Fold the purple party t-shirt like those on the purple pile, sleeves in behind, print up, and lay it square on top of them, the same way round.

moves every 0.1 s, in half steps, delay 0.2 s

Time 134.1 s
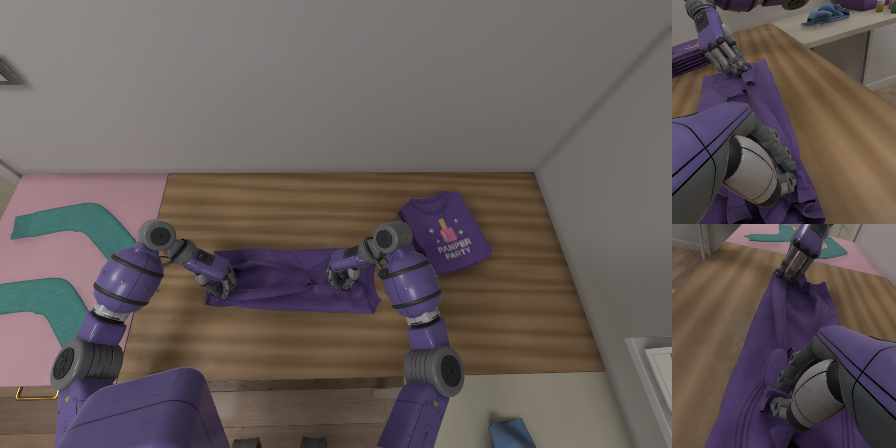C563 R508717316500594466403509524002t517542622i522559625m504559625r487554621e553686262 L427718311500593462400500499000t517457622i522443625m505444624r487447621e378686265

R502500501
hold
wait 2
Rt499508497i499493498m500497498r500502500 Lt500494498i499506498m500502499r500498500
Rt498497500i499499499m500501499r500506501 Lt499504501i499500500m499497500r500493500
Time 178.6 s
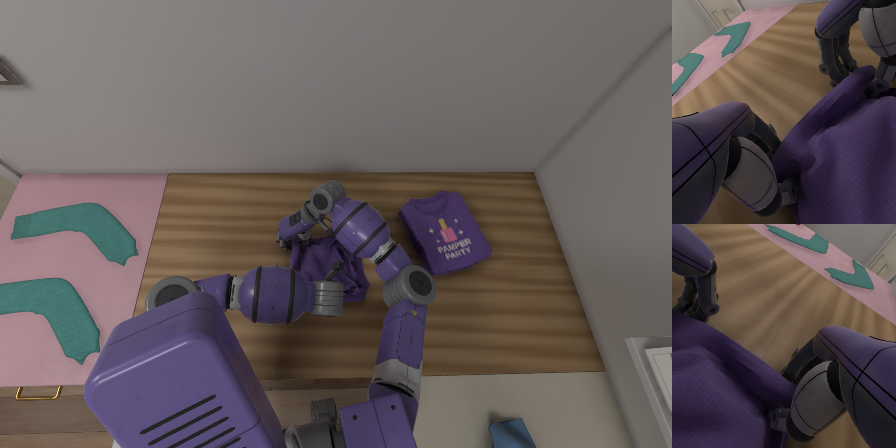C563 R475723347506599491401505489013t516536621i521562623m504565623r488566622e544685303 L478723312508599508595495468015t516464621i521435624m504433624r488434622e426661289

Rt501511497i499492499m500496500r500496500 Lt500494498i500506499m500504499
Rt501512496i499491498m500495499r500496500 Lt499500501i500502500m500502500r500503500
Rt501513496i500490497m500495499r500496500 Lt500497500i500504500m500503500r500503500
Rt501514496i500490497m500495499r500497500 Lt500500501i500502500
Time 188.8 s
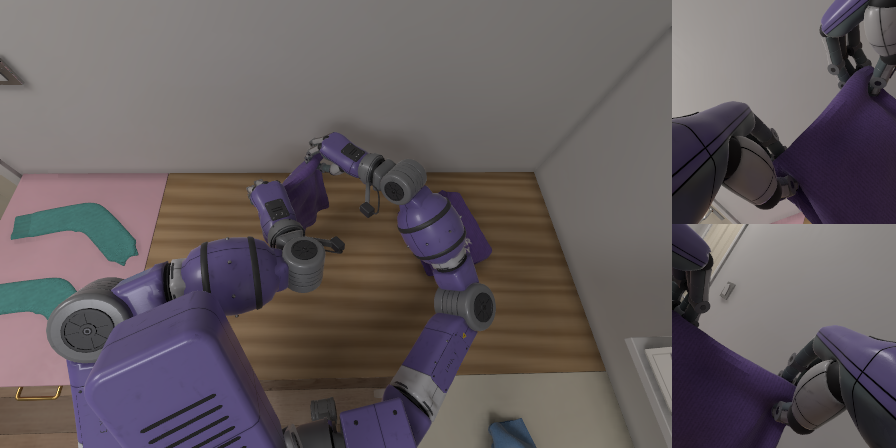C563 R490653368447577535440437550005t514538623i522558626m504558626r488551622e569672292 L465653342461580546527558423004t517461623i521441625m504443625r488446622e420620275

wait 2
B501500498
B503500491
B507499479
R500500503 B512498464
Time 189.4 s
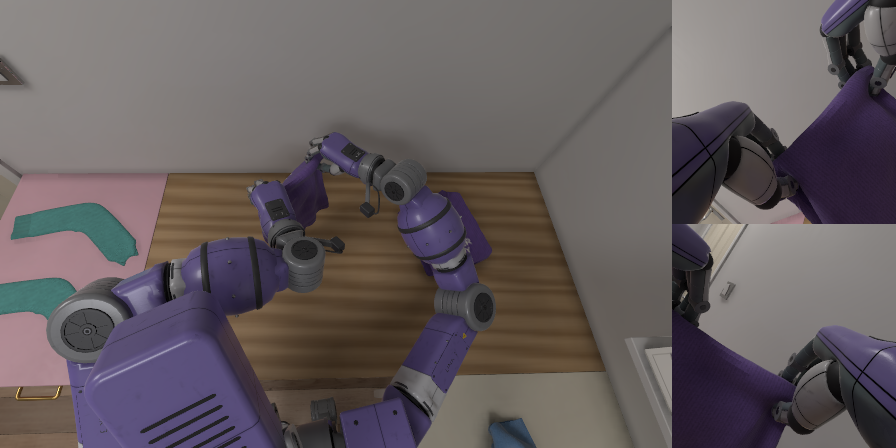C563 R491653368447577535441437550005t514538623i522558626m504558626r488551622e570672292 L466653342462580547526558423004t517461623i521441625m504443625r488446622e420620276

B516497452
B519496443
B523495434
B525495428
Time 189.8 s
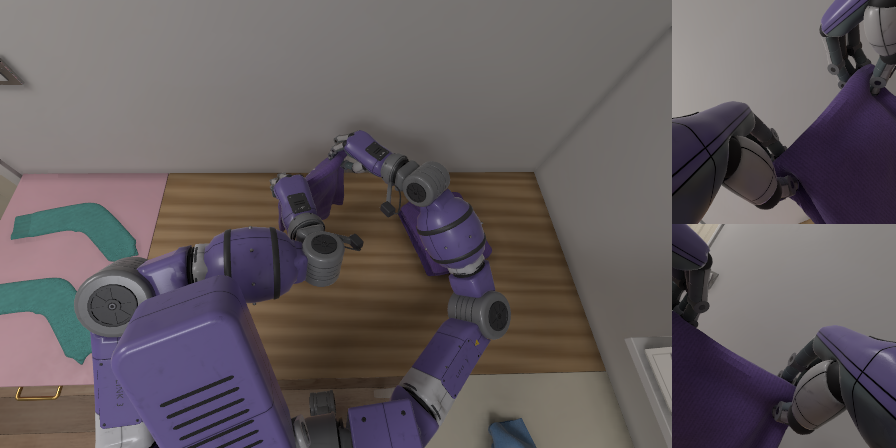C563 R510653371452577541447437557005t513538623i522558626m504558626r488551622e581672285 L482653348467580551517558420004t517461623i521441625m504443625r488446622e431620290

B525495426
B524495425
L500498497 B524495427
B522495434
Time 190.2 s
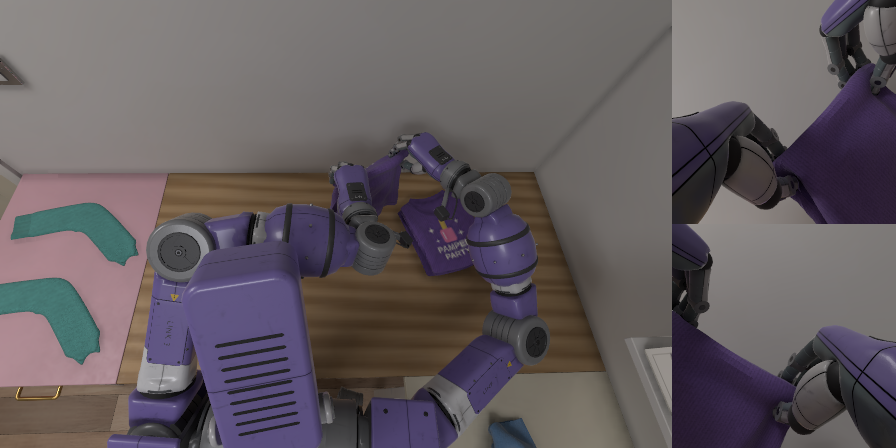C563 R547653371462577550460437567005t513538623i522558626m504558626r488551622e598672271 L515653355479580556499558418004t517461623i521441625m504443625r488446622e453620309

B520496441
B517497450
B512498463
B508498474
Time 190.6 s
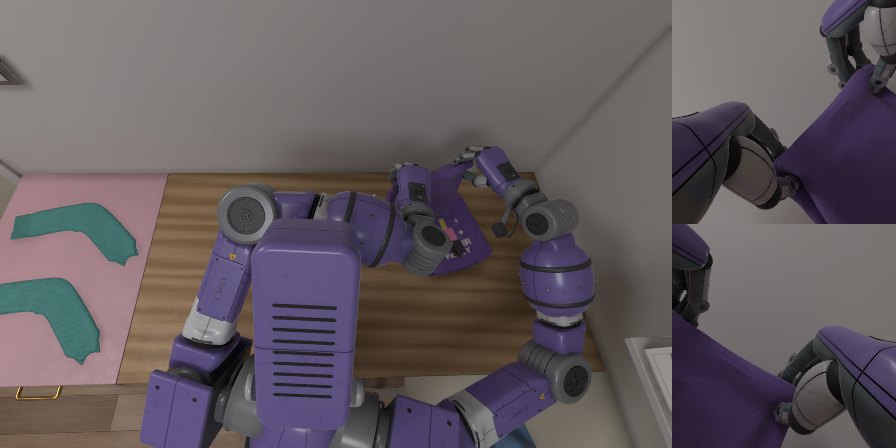C563 R580653364472577557474437573005t512538623i522558626m504558626r488551622e609672257 L545653354490580560483558420004t517461623i521441625m504443625r488446622e473620320

B504499489
hold
hold
hold
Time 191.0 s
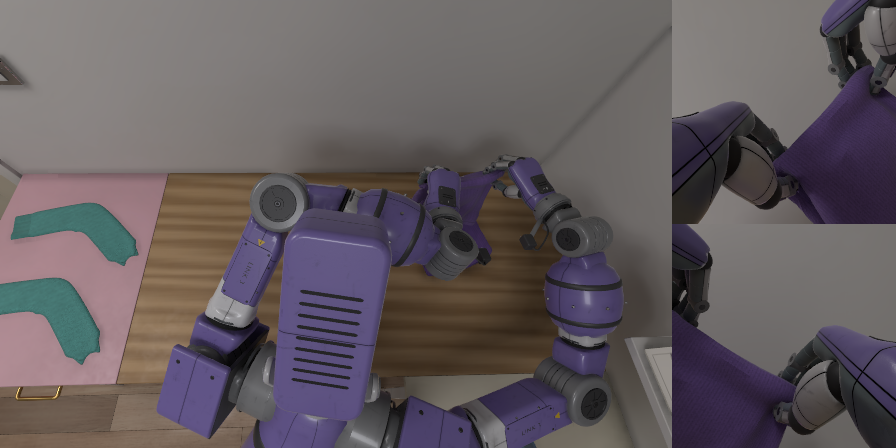C563 R590653360476577559479437575005t512538623i522558626m504558626r488551622e612672253 L555653352494580560478558421004t517461623i521441625m504443625r488446622e479620323

hold
hold
hold
hold
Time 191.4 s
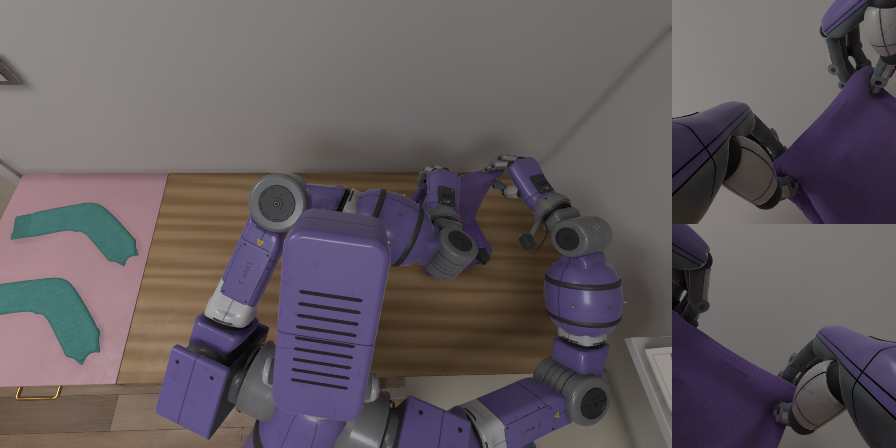C563 R590653360476577559479437575005t512538623i522558626m504558626r488551622e612672253 L554653352494580560479558421004t517461623i521441625m504443625r488446622e479620323

hold
hold
hold
hold
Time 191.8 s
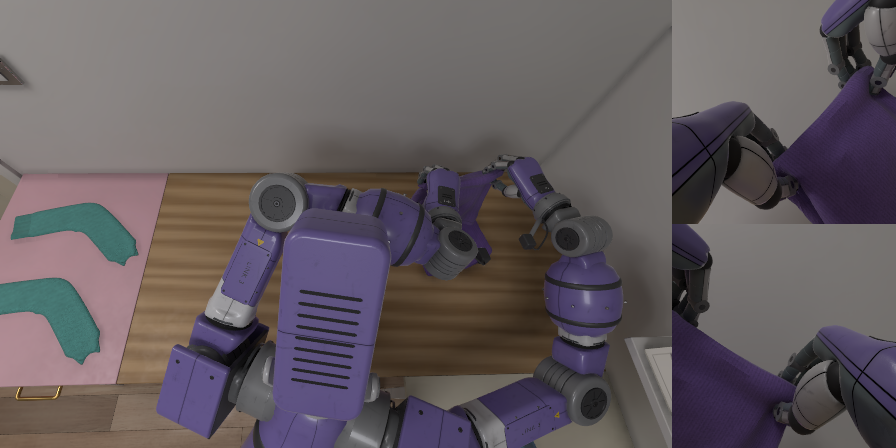C563 R590653360476577559479437575005t512538623i522558626m504558626r488551622e612672253 L554653352494580560479558421004t517461623i521441625m504443625r488446622e479620323

hold
hold
hold
hold
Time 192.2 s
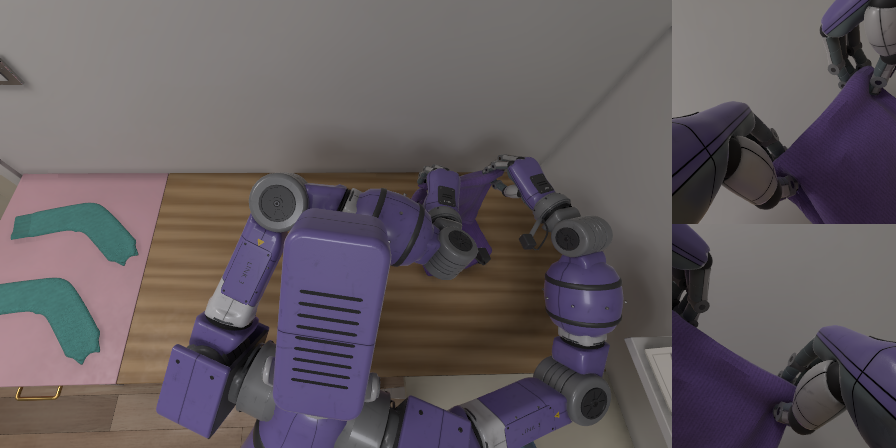C563 R590653360476577559479437575005t512538623i522558626m504558626r488551622e612672253 L554653352494580560479558421004t517461623i521441625m504443625r488446622e479620323

R502500507 L501498506
R503498512502498501500 L503498512502498501500
R504498521 L504498518
R506498525503498500500 L507498520503498500500
R506496528503498500500 L506498525503498500500
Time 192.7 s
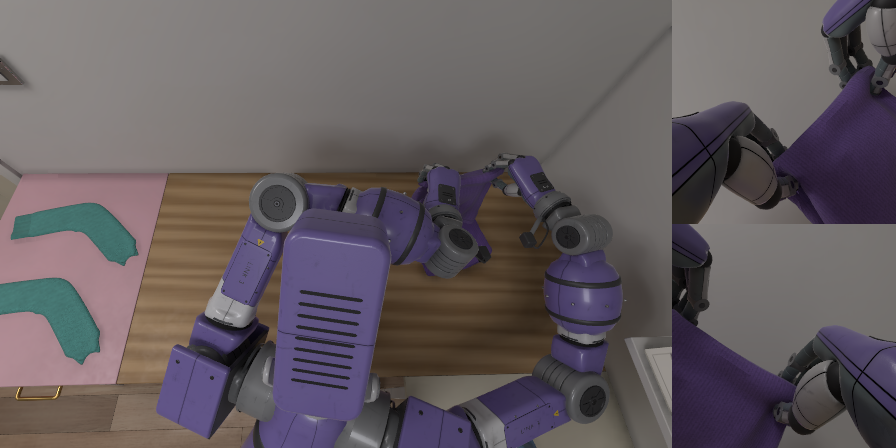C563 R590653362475577559478436574005t512538623i522558626m504558626r488551622e611672256 L555653354493579561479558421004t517461623i521441625m504443625r488446622e479621323

R507496530504498501500 L508498526504498501500
R507496533504498501500 L508498529504498501500
R506498535504498501500 L507498530504496501500e509524512
R505498536504498501500 L507498533504496501500e509534517
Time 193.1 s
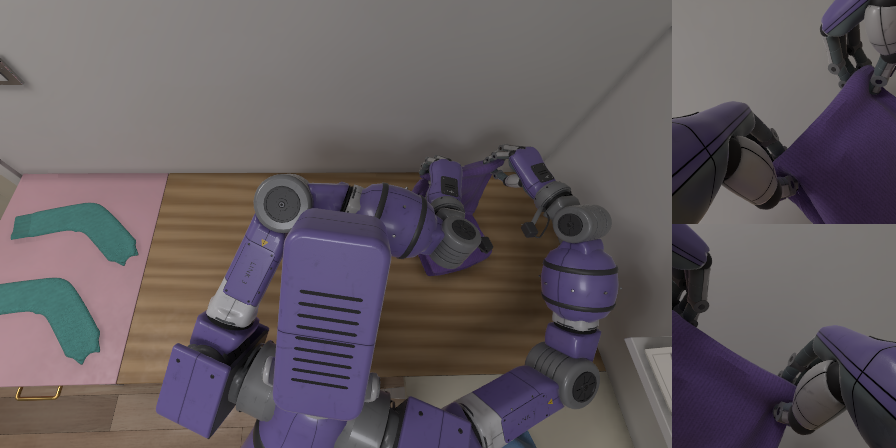C563 R592652369474576560477435572005t512538623i522558626m504558626r488551622e608672262 L556652359492578562480560423004t517461623i521441625m504443625r488446622e481622323

R507500540504496501500 L508500536504496501500t499493498i499507498e509534517
R507498540504496501500 L508500536e509530515
R504500538504498501500 L507500533504498501500t499494498i500506498e507532513
R501502538 L503502535504498501500r500501500e506534515
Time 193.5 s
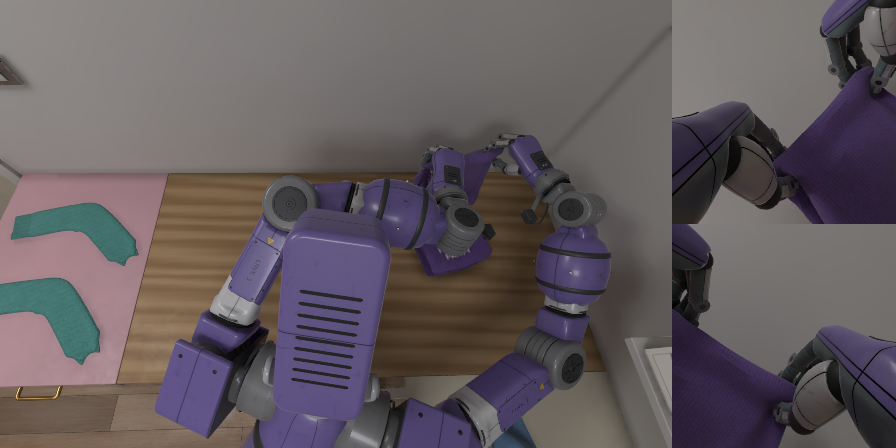C563 R593652377471574561476433570005t512538623i522558626m504558626r488551622e604671271 L558652367489576564482562424004t517461623i521441625m504443625r488446622e483629326

R501502538504500501500 L500502536504498501500t499492497i500508497m500504498e502530514
R498502536 L498502536t499494498i499506498m500503499
R496502535502500501500 L496504535
R496502532502500501500 L494504531503500500500
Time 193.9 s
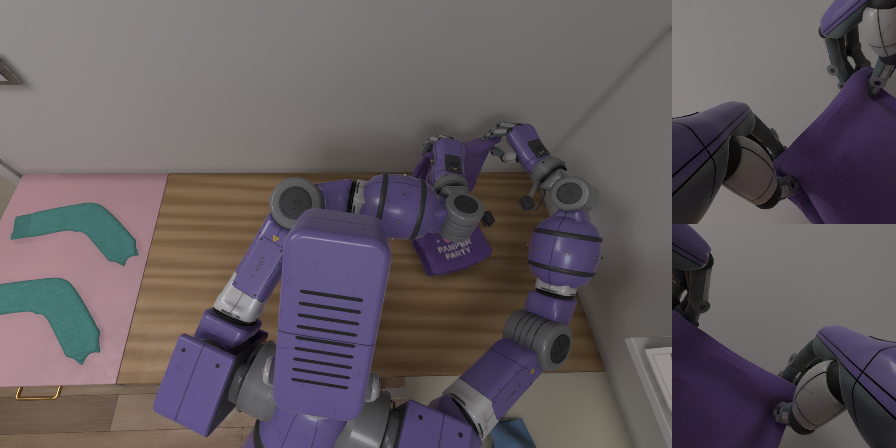C563 R593652385470572563475431568005t512538623i522558626m504558626r488551622e599669278 L559652375488574566483564425004t517460623i521441625m504443625r488447622e484635329

R495504529503500500500 L495504526503498500500
R497502523503500500500 L497502520
R498502516 L496502515502500501500
R500506507 L497508508
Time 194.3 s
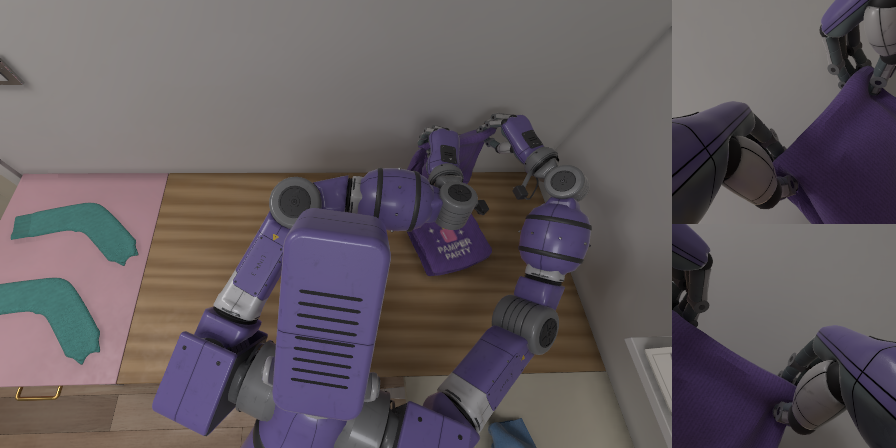C563 R592653392470571564475430567005t512538623i522558626m504558626r488551622e594667284 L558653381487574566483564425004t517460623i520441625m504443625r488447622e484637330

R501512498498500499500 L500512500500500500500
R502518494 L502516494498500499500
R505522491496500499500 L505520491497500498500
R506522489 L503524490496500499500
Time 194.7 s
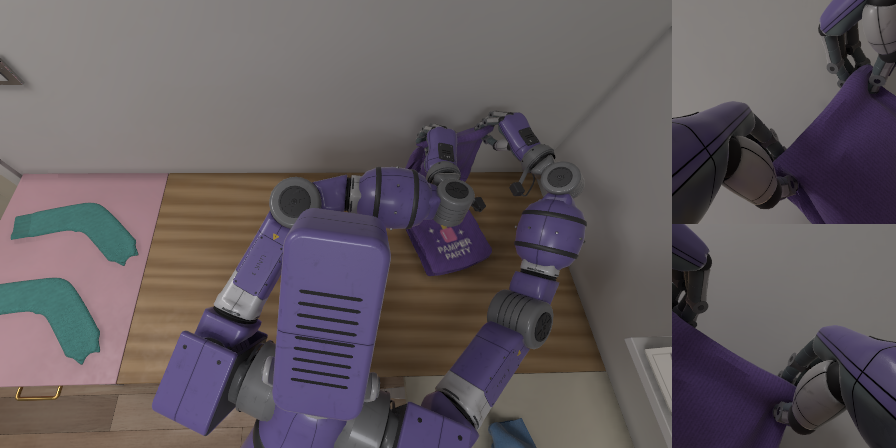C563 R592655393470571563474430567005t512538623i522558626m504558626r488551622e594668284 L557655382487573567483565426004t517460623i520441625m504443625r488447622e483638331

R504522488496500499500 L504524485496500499500
R505526484496500499500 L505524484494500498500
R506526482496500499500 L506526482494500498500
R506526479494500498500 L507526478494500498500e507504498
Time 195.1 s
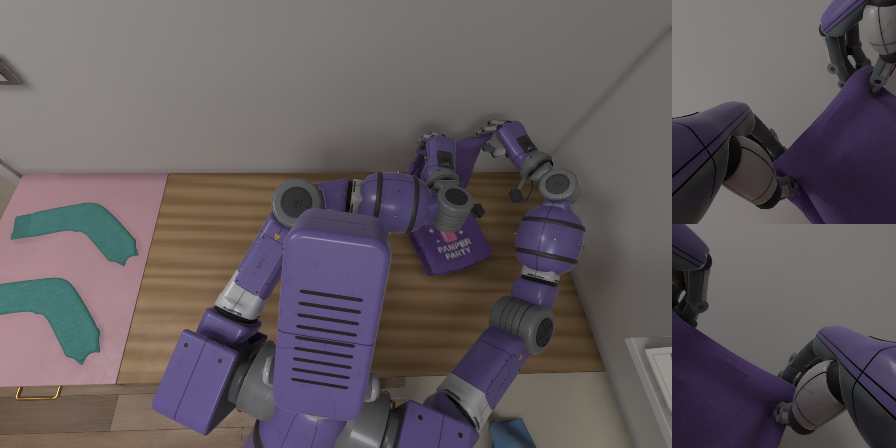C563 R593660391470574561474432569005t512538623i522558626m504558626r488551622e596672281 L558660380488576564484562424004t517460623i520441625m504443625r488447622e484641331

R508524476494500498500 L508524476494500498500
R509524472494500498500e520510470 L508524473494500498500
R509524472494500498500 L509526472493500500500
R510524470493500500500 L510524470494500498500
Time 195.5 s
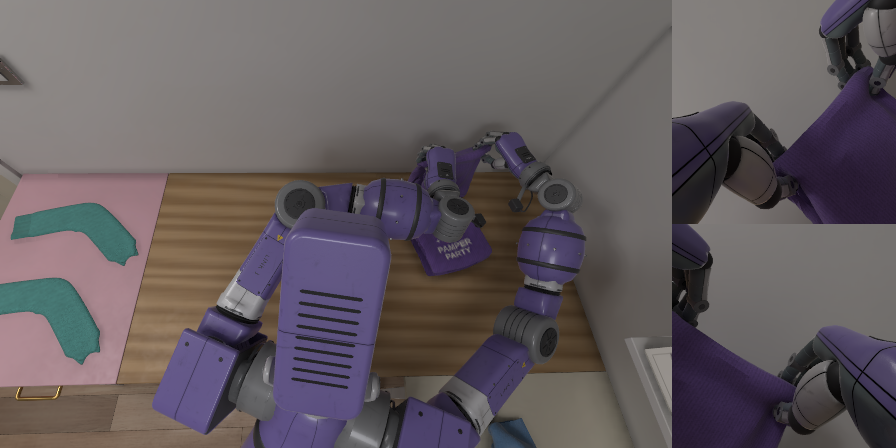C563 R594666386472576558473436572005t512538623i522558626m504558626r488551622e600675276 L560666375489579561485559421004t517461623i520441625m504443625r488447622e486642331

R510526470493500500500 L510524470494500498500
R509522472494498498500 L509524472494500498500
R509524472494498498500 L508524473496500499500
R509522475496500499500 L508522473496500499500
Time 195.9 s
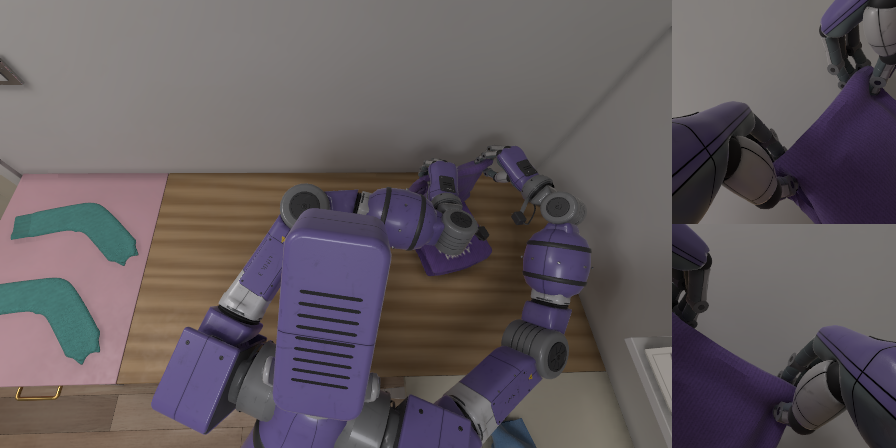C563 R596671379473579554473439575005t512538623i522558626m504558626r488551622e604677270 L562671368491581557485556418004t517461623i520441625m504443625r488447622e488645331

R508522476496500499500 L508520473494498498500
R508520476496500499500 L508520476
R507518478496500499500 L507520478496500499500
R506516479496500499500 L505516481496500499500
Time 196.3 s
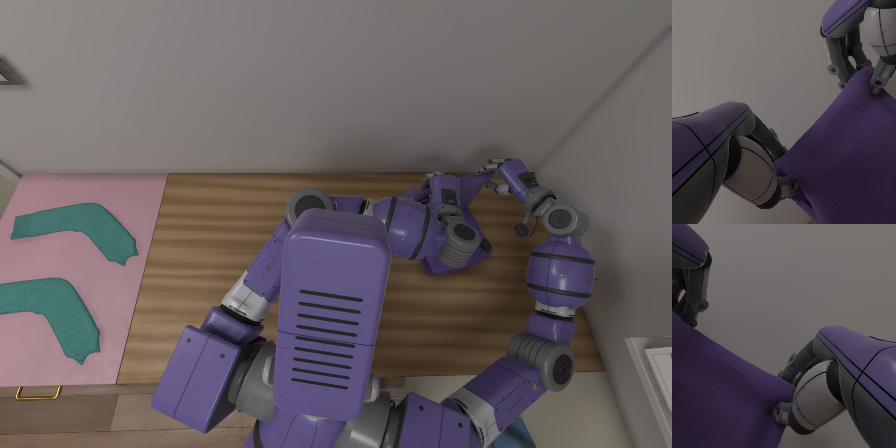C563 R598676373473582552472442577005t512538623i522558626m504558626r488551622e606680264 L564676362491584554487553416004t517461623i520441625m504443625r488447622e491647330

R505514481496500499500 L505512484496500499500
R507512485 L507510485
R506508489498500499500 L504510488497500500500
R502504494 L500506493
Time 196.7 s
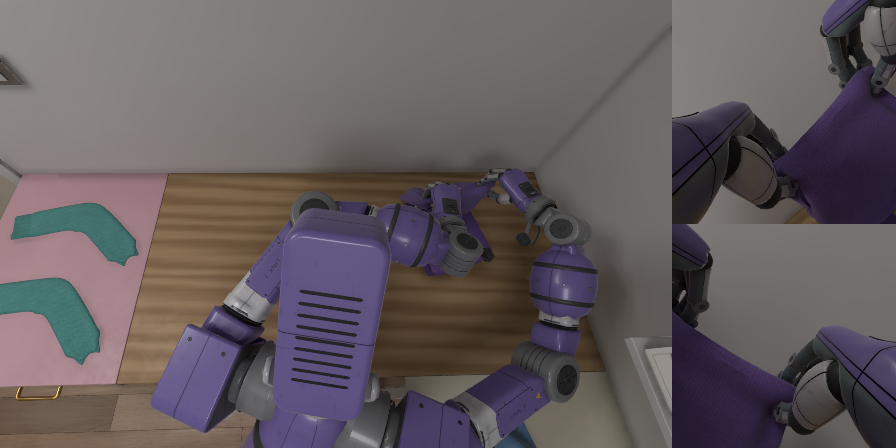C563 R600679369474583549472445578005t512538623i522558626m504558626r488551622e608681260 L565679358492585552487551415004t517461623i520441625m504443625r488447622e492649329

hold
L500500500
hold
R500500500499498502500
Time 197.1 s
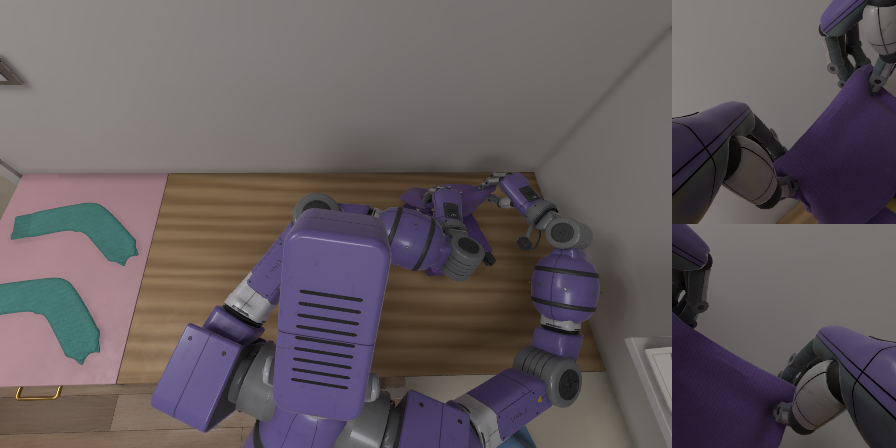C563 R600680368475583549471445579005t512538623i522558626m504558626r488551622e608681260 L566680357492586551487550414004t517461623i520441625m504443625r488447622e493649329

hold
R501502496500500500500 L501502496
R503506490 L503504490
R507508485498500499500 L505508484498500499500
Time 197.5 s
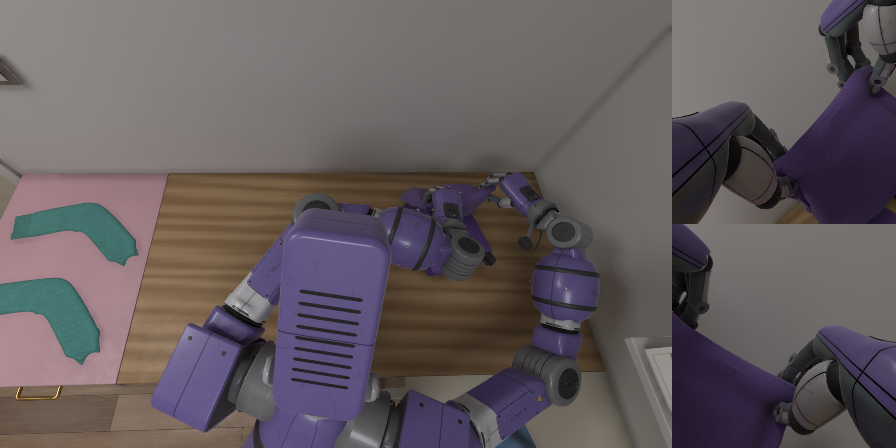C563 R600680367474584548471446579005t512538623i522558626m504558626r488551622e608681260 L566681357492586551487550414004t517461623i520441625m504443625r488447622e493650329

R507508480 L506510479e508498493
R507510478 L507510478
R508512476497500500500 L509510475498500499500
R509514475 L509514475
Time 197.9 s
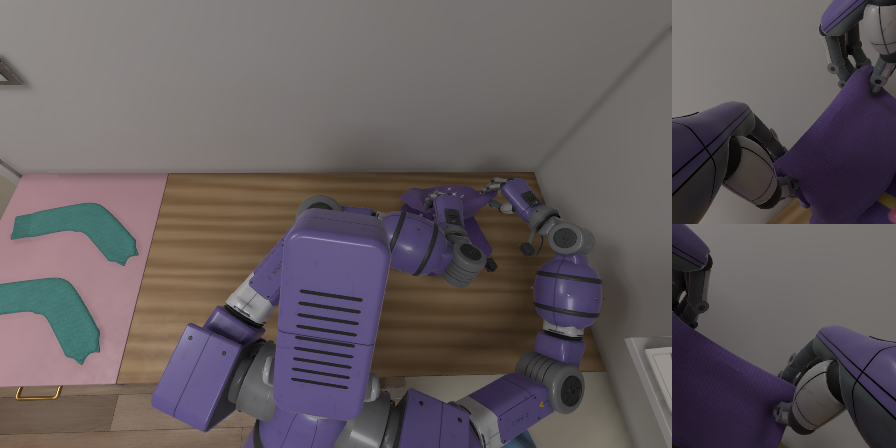C563 R601683363474584548471446579005t512538623i522558626m504558626r488551622e609683255 L567682352492586551487549414004t517461623i520441625m504443625r488447622e495650327

R508516473498500499500e510498467 L508518473497500500500
R509518472498500499500 L509518472
R510518470497500500500 L509518472497500500500
R509520472496500499500 L509520472
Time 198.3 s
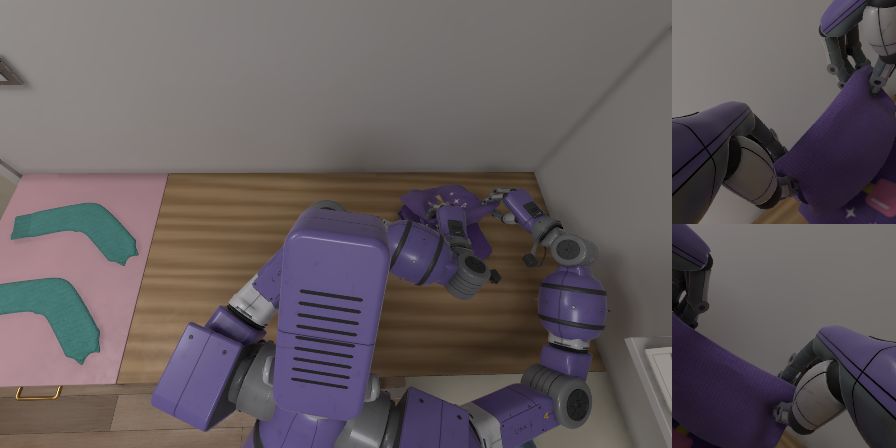C563 R603686357475585546470448580005t512538623i522558626m504558626r488551622e611683249 L569686346492587549487548413004t517461623i520441625m504443625r488447622e498652325

R508520473 L508520473497500498500
R508522473497500500500 L508520473497500498500
R511522473496500499500 L508522473496500499500
R508522476 L508524476
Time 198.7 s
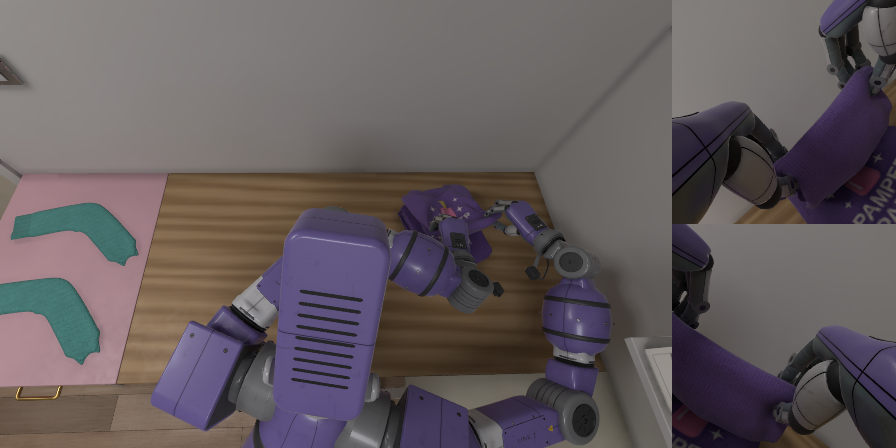C563 R605691351475586545470450581005t512538623i522558625m504558626r488551622e612684242 L571690340493588547488546412004t517461623i520441625m504443625r488447622e501655323

R507524478 L507524478497500500500
R507524480497500500500 L506524479498500499500
R506524482 L505524481
R504522485 L505522484
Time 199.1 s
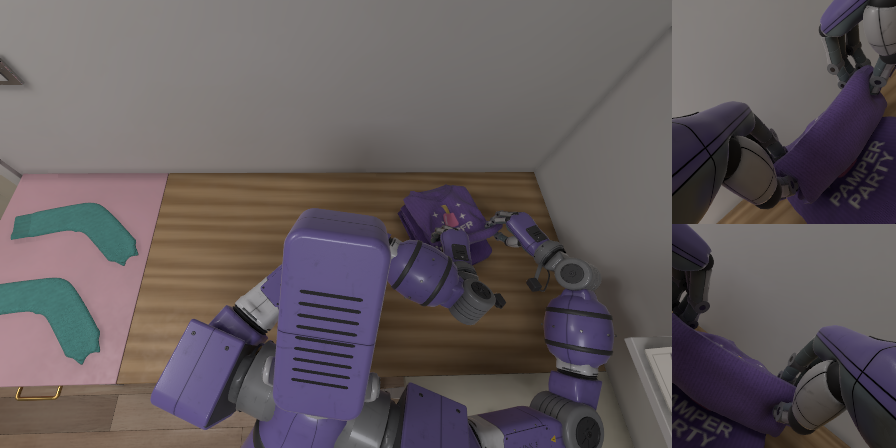C563 R607696346476587543470451582005t512538623i522558625m504558626r488551622e613684237 L572696335494589546488545411004t517461623i520441625m504443625r488447622e503658321

R504520488 L504522488
R506520489 L503520490e504504495
R503516492 L503514492
R501510496 L502508494
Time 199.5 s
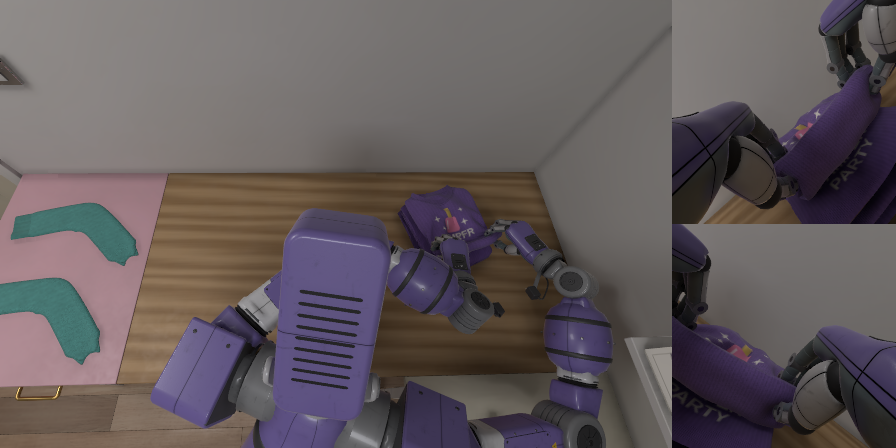C563 R608700343476587543470452582005t512538623i522558625m504558626r488551622e613685234 L573701332494589546488545411004t517461623i520441625m504443625r488447622e505661320

hold
hold
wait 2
R501502498498500499500 L500502500497500500500
R501506498497500498500 L500506500496500499500
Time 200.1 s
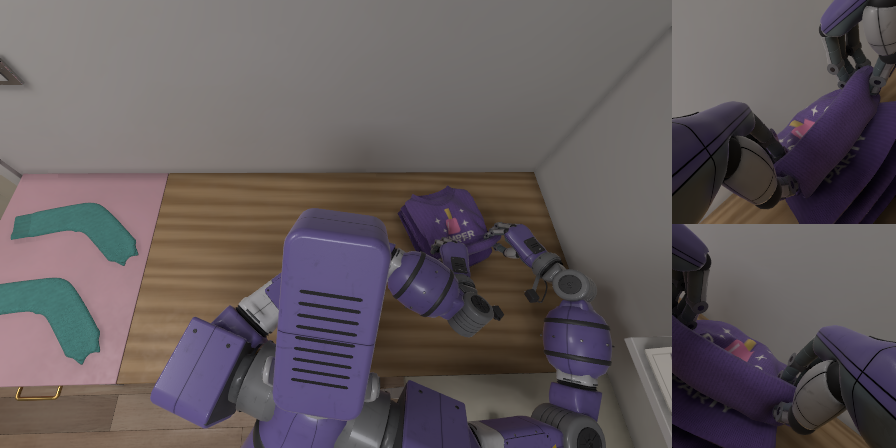C563 R608702343476587542470452582005t512538623i522558625m504558626r488551622e613686233 L573702332494589546488545411004t517461623i520441625m504443625r488447622e505661319

R501510498496500499500 L500508497496500499500
R500510497496500499500 L500510497496500499500
R500512497494500498500 L500512497494500498500
R500512497494500498500 L500512497494500498500
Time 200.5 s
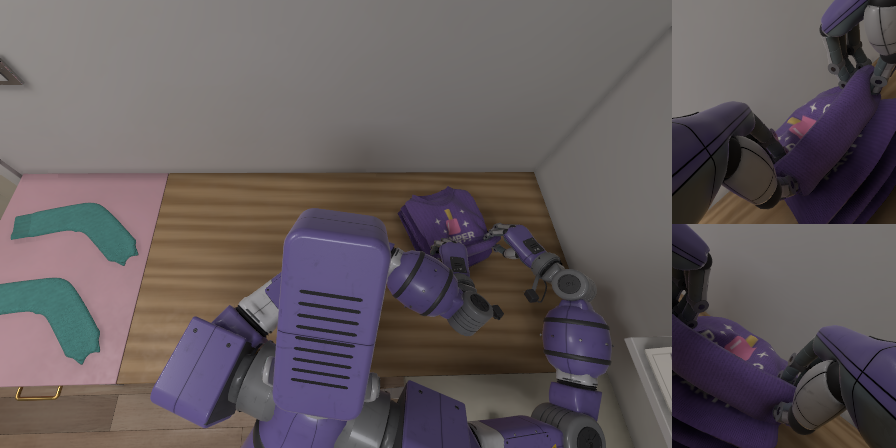C563 R608703342476589540469454583005t512538623i522558625m504558626r488551622e613686233 L573703331494590543488542410004t517461623i520441625m504443625r488447622e505662320

R501510498496500499500 L500510497496500499500
R501508498496500499500 L501508498497500498500
hold
Lt500491497i500508498m500503499
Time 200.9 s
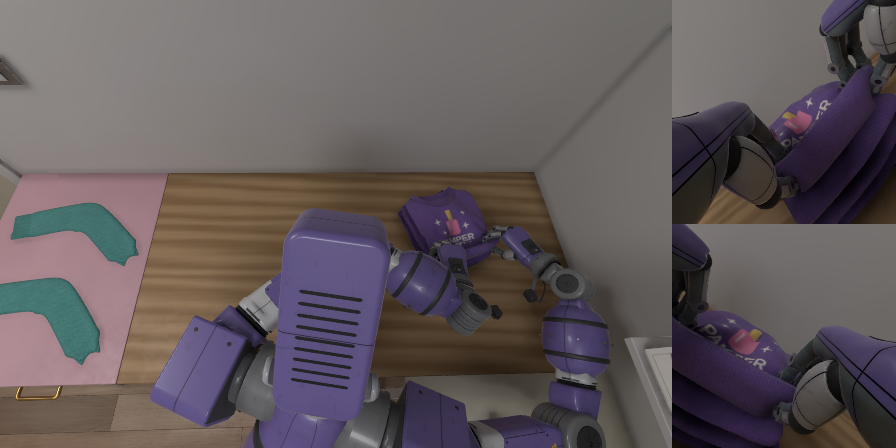C563 R608705341477590537469457585005t512538623i522558625m504557626r488551622e613685234 L574705331496592540489539409005t517462623i520441625m504443625r488447622e505664320

Lt500488496i500509497m500504498
Lt500486495i500511497
Lt500484494i500512496m501505498
L500502500t500483494m501505498
R501502496498500499500t504514495i498491496m501495497r500502500 L500502497t500489496i499508497m501503499r500498500
R502500494t503503500i498498499m500500499r500507500 L502500494497500500500t498500500i499502499m500498500r499494500
R502500494498500499500t503491501i499508500m500508499r500516501 L503498492t498511501i500494500m500490500r500486500
R503498492498500499500t503495501i500502500m500503500r500508500 L503498492497500500500t498506501i500499500m500496500r500493500
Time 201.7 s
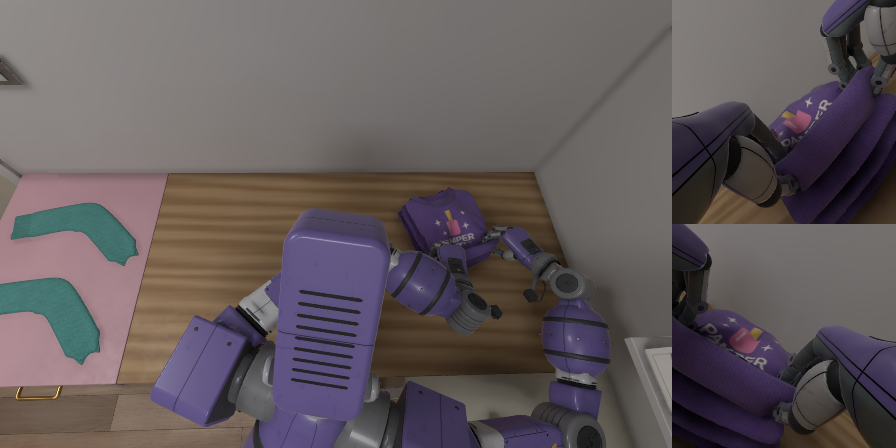C563 R608705341478591536469458585006t512538623i522558625m504558626r488552622e613685233 L574705330496592539489539409004t517461623i521441626m504444625r488446622e505664320

R503496492497500500500t502490501i500507500m500508500r500509500 L503498492t498511500i500494499m500492500r500492500
R502496494497500500500t501496500i500503500m500502500r500501499 L502498494498502499500t499504500i500498499m500498500r500499500
R502496494498500499500t500493500i499509500m500507500r500507500 L502496494497502498500t500507500i500492499m500493500r500493500
R502498494498500499500t500490500i500511500m500510500r500510500 L502496494t500510500i500488500m500490500r500490500
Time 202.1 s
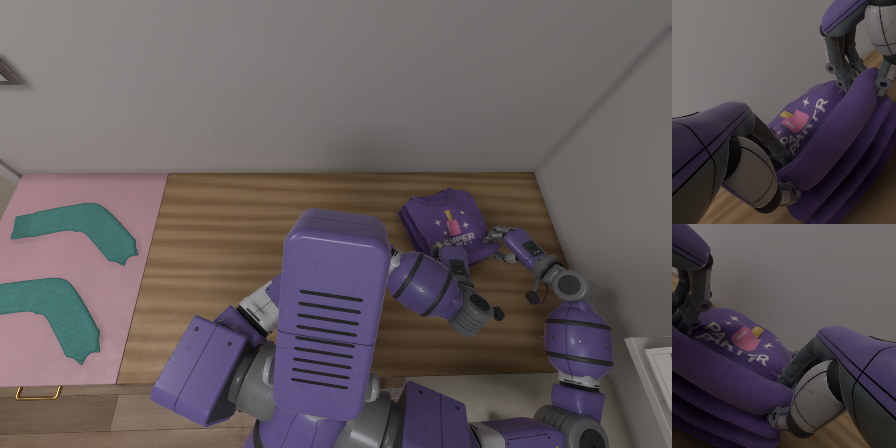C563 R609705339478591535469460586021t515529625i521565626m504565625r488565622e613684232 L574705328496592538489537408020t515471624i521436625m504436625r488436622e505664320

R501498496t500489500i500511500m500511500r500511500 Lt500512500i500488500m500488500r500490500
Rt500499500i500499500m500501500r500501500 L501498498t500502500i500500501m500499500r500498500
R501492498498500499500t500498500i500501500m500502500r500503500 L501492498497498500500t500503500i500499500m500497500r500497500
R502486497496500499500t500498500i500501500m500502500 L501486496496500499500t500502500i500499500m500497500r500496500
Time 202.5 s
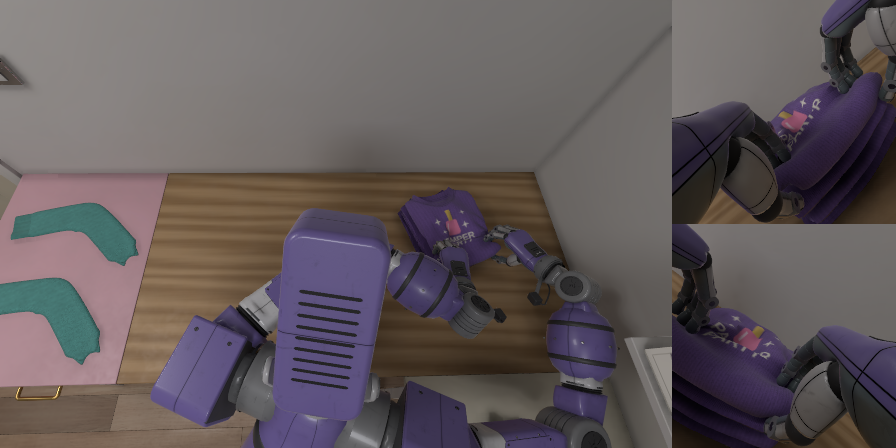C563 R609704338479592534469461586042t515518625i521576626m504575625r488575622e613684232 L575704327497593537488536407043t515481624i521423625m504425625r488426622e505664320

R505480494496500499500t500494500i500506500m500506500r500507500 L500480493496500499500t500506500i500494500m500494500r500493500e501482498
R505476494494500498500t500498500i500501500m500501500r500501500 L499474492496500499500t500502500i500498500m500498500r500498500e497472500
R506470492494500498500t500496500i500504500m500503500r500504500 L500468490494500498500t500503500i500497500m500497500r500497500e494464501
R505468494494500498500 L497466490492500497500t500502500e496456499
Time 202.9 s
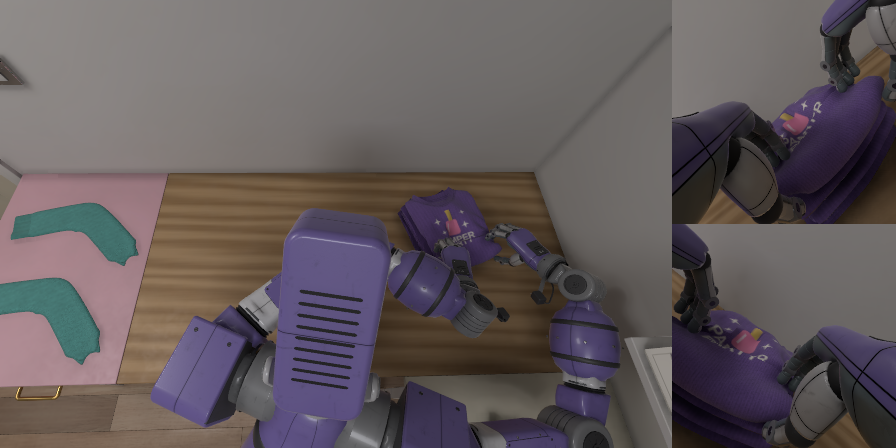C563 R610701337479593531468463587047t515516625i521578626m504578625r488578622e614682233 L575701326497594534489534406048t515484624i521422625m504422625r487421622e505660319

R505464494494502498500 L497464490494502498500e493454500
R505462494494502498500i500501500e500490503 L495462491494502498500e490452500
R505462494494502498500e502480507 L490462493494502498500e486452499
R504462495494504498500 L486462495496504499500e483452502
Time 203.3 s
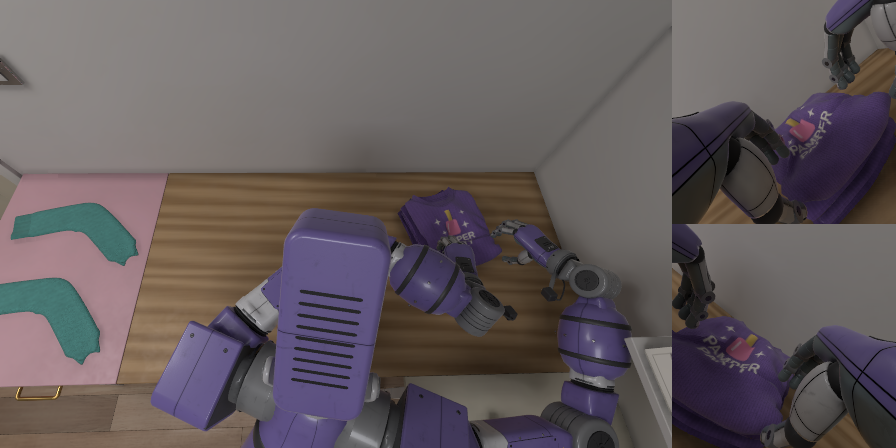C563 R611694336481594527469468589052t515513625i521580626m504580625r487581622e614679234 L574693324499595530489529405052t515486624i521420625m504420625r487419622e504651319

R502462494496504499500 L485462496496504499500e480454503
R501464496496502499500 L485466496496504499500e480452500
R501466498496502499500 L486468499496502499500e478454499
R498500499500500500500 L497502500500500500500e503504500
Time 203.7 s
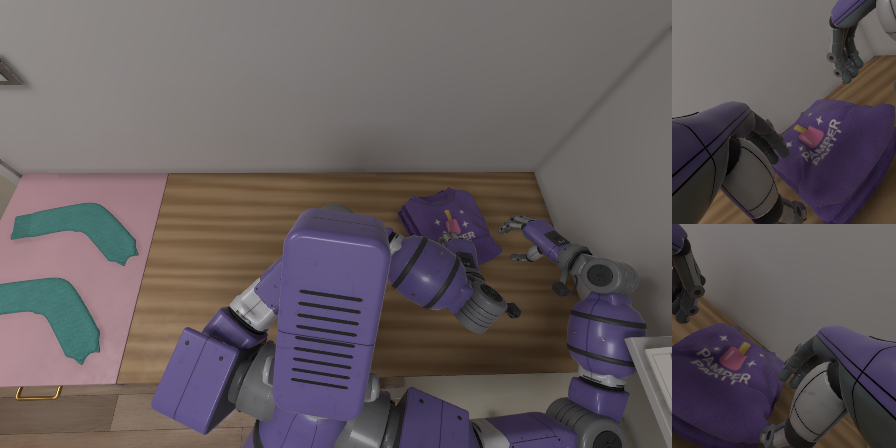C563 R612687334482596523470472591052t515513625i521580626m504580625r487581622e615675236 L572686323501596526487526404052t515486624i521420625m504419625r487419622e500640320

hold
hold
L500498500
hold
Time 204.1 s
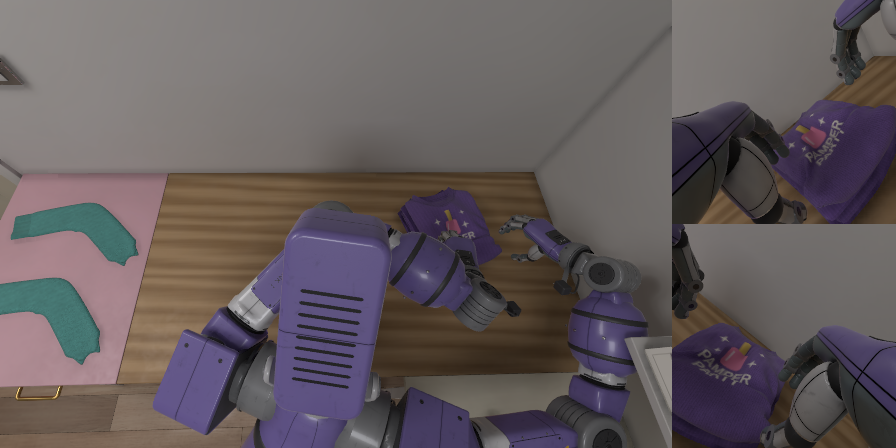C563 R612687334482596523470473591052t515513625i521580626m504580625r487581622e615675236 L571685323501597526486526404052t515486624i521420625m504419625r487419622e500641320

hold
Lt510495501i501492500m500498501
Lt538476496i502476497m500483503r500491500
Lt553453481i504454486m500456497r498476500
Lt543435463i504450476m500439482r497456491
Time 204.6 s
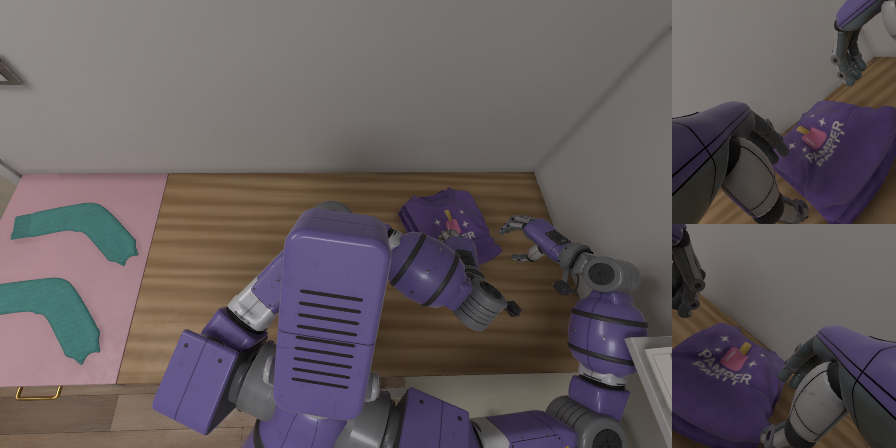C563 R611687334482596523470473591052t515513625i521580626m504580625r487581622e615676236 L571685323501597526486526404053t528481625i522411625m504415627r487417622e500641320

Lt507432454i504463476r496452481
Lt488453466i502482485m500471480
Lt483475482i501492492
Lt492492494m500493493r499491491
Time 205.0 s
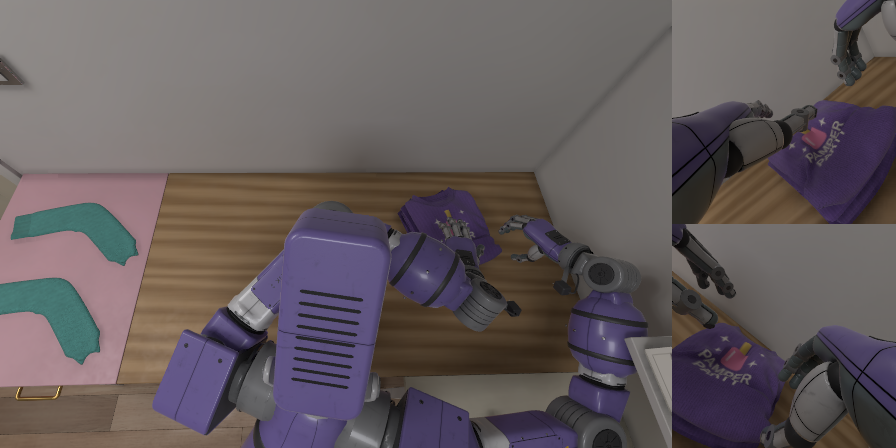C563 R611687334482596523470473591052t515513625i521580626m504580625r487581622e615676236 L571685323501597526486526404033t565405580i526359600m504354609r483365607e500641320

L500500500t496497499r499493493
L504500508501500498500t498499501
L508500519504502498500
L512502530506504499500t499500500
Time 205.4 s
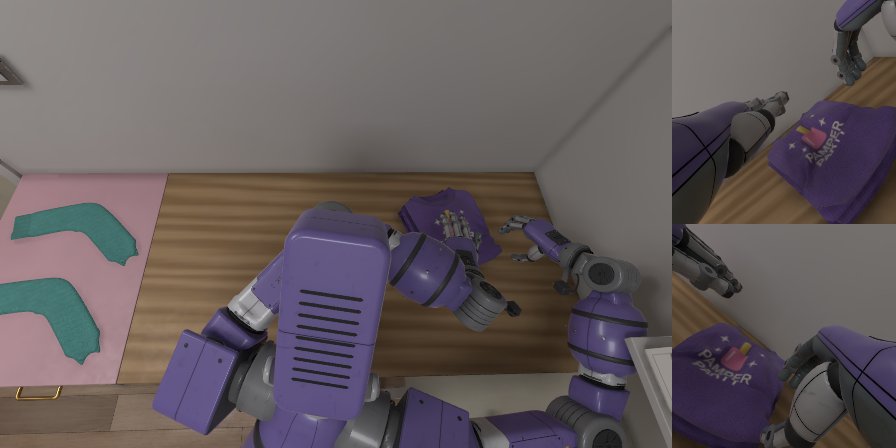C563 R611687334482596523470473591052t515513625i521580626m504580625r487581622e615676236 L572685323501596526486526404030t556396574i527356597m504347602r482356598e500641320

L513504535507506498500
L515508539507506498500
L517510541508506496500
L518514542511506496500
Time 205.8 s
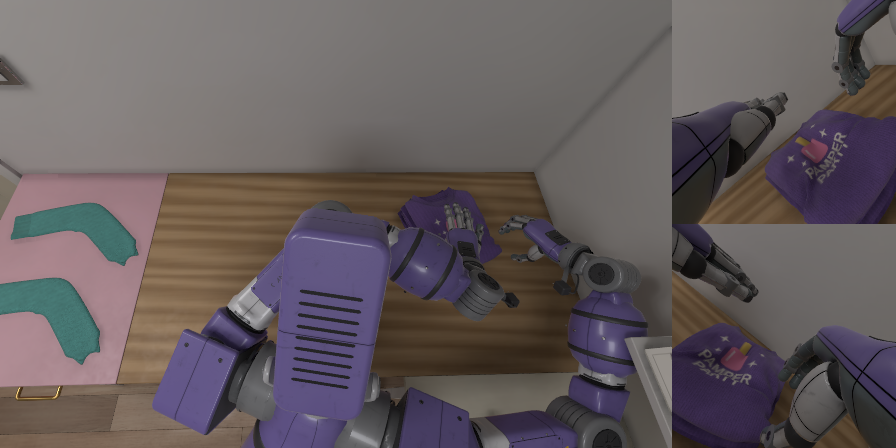C563 R611687334482596523470473591052t515513625i521580626m504580625r487581622e615676236 L575686331503595531483531406030t555396574i527356597m504347602r482355597e499642321

L518516542511508496500e497528513
L517522541511508496500e497542518
L514526538511508496500e495544519
L512530534511510496500e491546518
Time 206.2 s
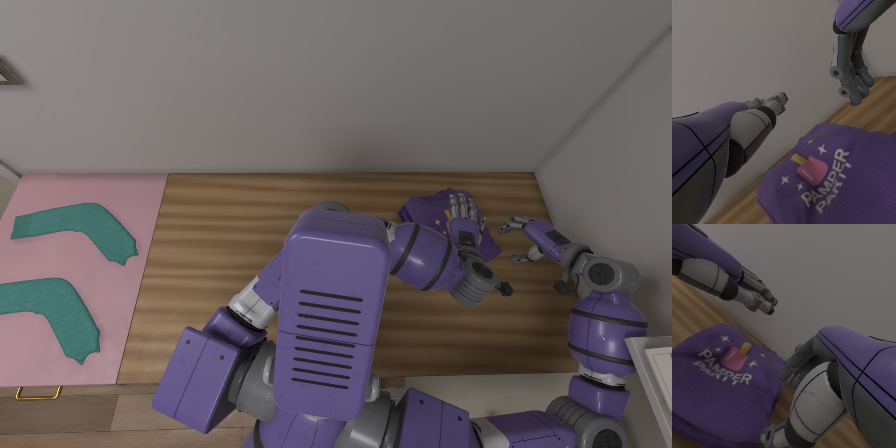C563 R611687334482596523470473591052t515513625i521580626m504580625r487581622e615675236 L579690340508592537479538410030t555396574i527356597m504347602r482355597e498648324

L511534529511510496500e492550517
L509536522512508494500e492550514
L505538516512508494500e490550513
L503540510511508496500e493550510
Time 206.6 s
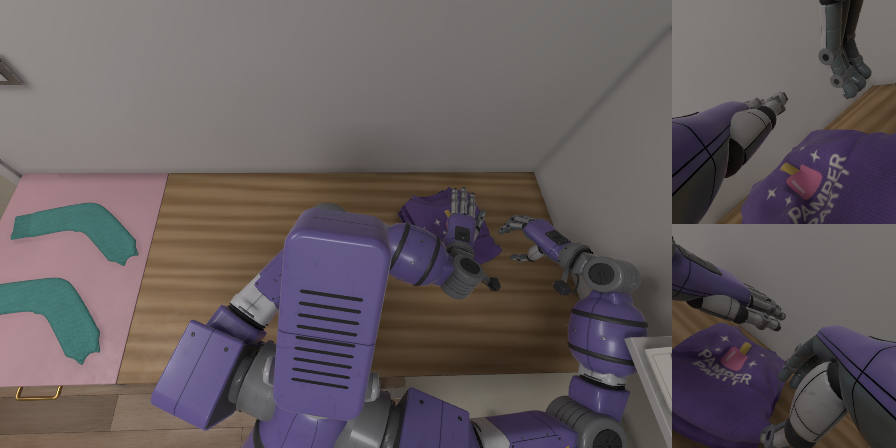C563 R611687334482596523470473591052t515513625i521580626m504580625r487581622e615676236 L582697347513589544474546415030t555396574i527356597m504347602r482355597e497658327

L502544504507506498500e496554505
L500550500504504498500e493564502
L500554500e494566498
L499554502e498564493
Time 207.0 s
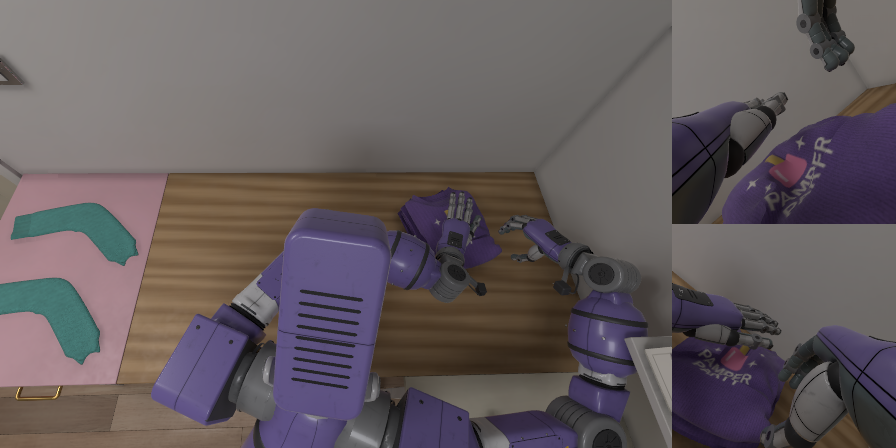C563 R611687334482596523470473591052t515513625i521580626m504580625r487581622e615675236 L583706348517586548471551419030t555396574i527356597m504347602r482355597e495670329

L500550500e497558490
L498546499e495552491
L498538499e496538492
L499532502e499520494
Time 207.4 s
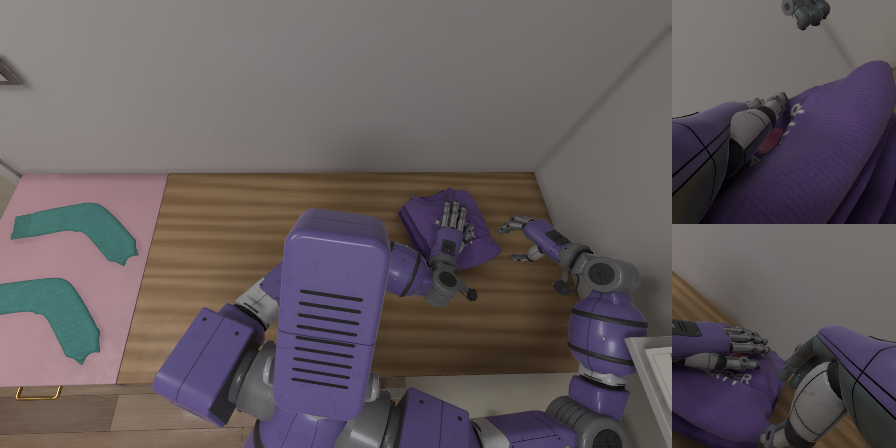C563 R611687334482596523470473591052t515513625i521580626m504580625r487581622e615675236 L583717348517586548471551419030t555396574i527356597m504347602r482355597e494683327

L500526500e504506495
L501518498e504500498
L500508500
L500496500
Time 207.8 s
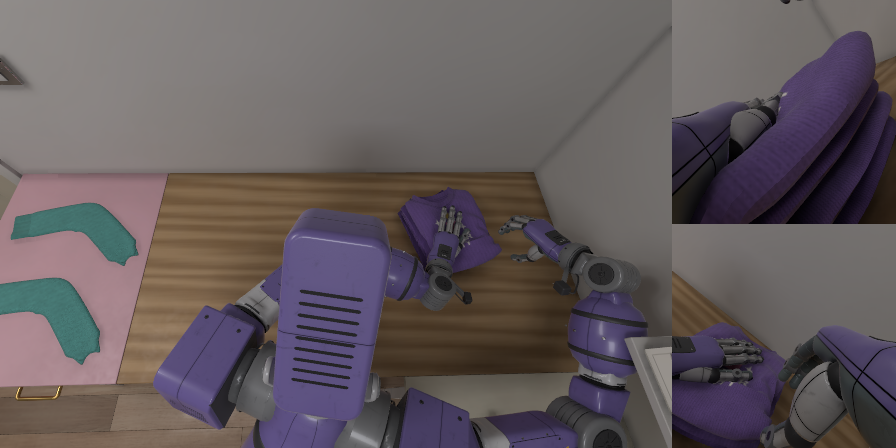C563 R611687334482596523470473591052t515513625i521580626m504580625r487581622e615675236 L583722348518586548472552419030t555396574i527356596m504347602r482355597e494685326

L500486500i500501501
L500476500
L499466502
L500458500
